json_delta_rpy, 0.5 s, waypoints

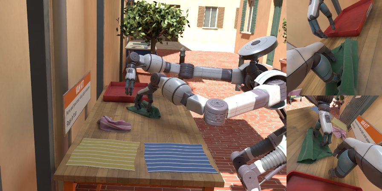R 982 -105 952, 1 3 -100, 16 99 3, 55, tips 21 21 153, 30 96 155, 6 96 154. L 883 47 882, 3 -1 -100, -79 61 -3, 54, tips 21 -21 153, 30 -95 155, 5 -95 155. Base. Camera 881 1901 1459, 0 -97 -26, -100 -2 4

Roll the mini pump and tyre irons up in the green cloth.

{"right": {"position": {"x": -0.4, "y": 0.3, "z": 0.3}, "thumb": {"thumb_x": 0.2, "thumb_y": 0.5, "thumb_z": 0.0}, "index": {"index_x": -0.1, "index_y": -0.7, "index_z": 0.0}, "middle": {"middle_x": 0.1, "middle_y": -0.4, "middle_z": -0.1}}, "left": {"position": {"x": 0.0, "y": -0.2, "z": -12.7}, "rotation": {"roll": 0.0, "pitch": -0.2, "yaw": 0.0}, "grip": 0.43, "thumb": {"thumb_x": 1.1, "thumb_y": -2.4, "thumb_z": -0.2}, "index": {"index_x": 0.0, "index_y": 2.0, "index_z": 0.0}, "middle": {"middle_x": 0.0, "middle_y": 1.5, "middle_z": 0.0}}}
